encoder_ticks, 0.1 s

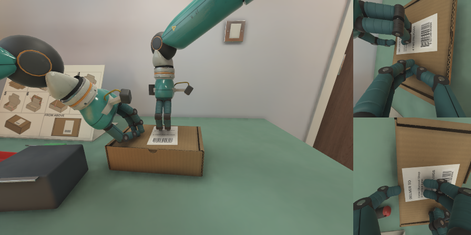R joints 118 50 -117 75 -56 63 62, 563 -193 72, -9 5 -99, -88 46 10, 40, tips 0 -29 129, 12 28 130, -12 28 131. L joints 79 34 -60 92 65 -50 33, 550 -102 85, 29 -64 -71, -69 37 -62, 0, tips 0 5 144, 12 -3 146, -12 -3 147. Torso joints 437. Base. Head -27 18. Camera 186 -42 239, 85 -43 -31, -45 -89 0
3385,2621,714,2906,1407,2767,2758,40,0,-29,129,12,28,130,-12,28,131,2952,2436,1369,3094,2783,1479,2427,0,0,5,144,12,-3,146,-12,-3,147,437,0,0,2048,1743,2254

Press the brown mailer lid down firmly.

3383,2621,715,2903,1409,2768,2755,40,0,-30,129,12,28,130,-12,28,130,2950,2431,1365,3082,2788,1479,2421,0,0,5,144,12,0,145,-12,1,146,437,0,0,2048,1743,2255
